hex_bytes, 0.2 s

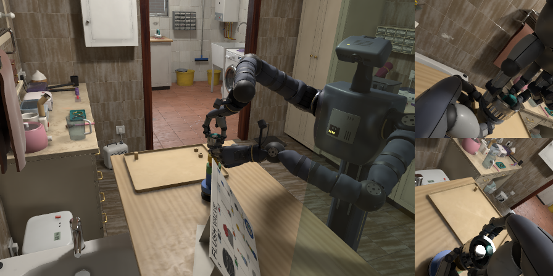R 47 470 1082, 0 100 2, -69 -1 72, 55, tips 16 11 124, 24 81 126, 6 82 125, -10 42 56, -22 42 51. L 55 518 1078, -52 31 79, 83 0 55, 14, tips 15 -29 123, 15 -72 125, 6 -45 63, -10 -43 56, -22 -41 51. Base. Camera 727, 2 40 92, 100 -4 0

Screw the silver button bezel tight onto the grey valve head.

8027FA7F17FE80967B5567FA7C68008048497FF8018468018017F181D800800800800800800800800800FE7800800800800800800800800800800800800800800800800800800
